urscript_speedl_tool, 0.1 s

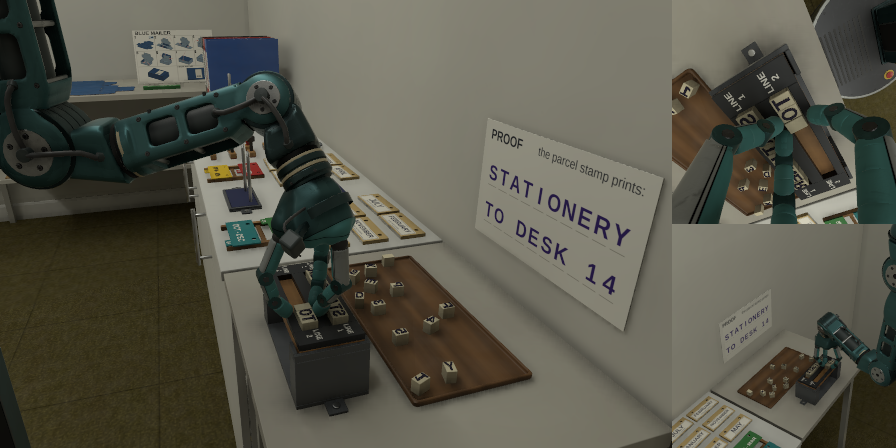R -27 339 552, -2 100 0, -75 -1 66, 19, tips 0 -10 153, 30 17 153, -8 5 153. Base. Camera 1173, 0 39 92, 100 0 0

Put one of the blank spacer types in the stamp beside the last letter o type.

speedl(in_tool([0.000, -0.001, -0.010, 0.00, 0.00, 0.00]), a=5)
rq_move(220)
set_thumb([0.000, 0.000, 0.000])
set_index([0.000, 0.000, 0.000])
set_middle([0.000, 0.000, 0.000])
set_base([0.000, 0.000, 0.00])
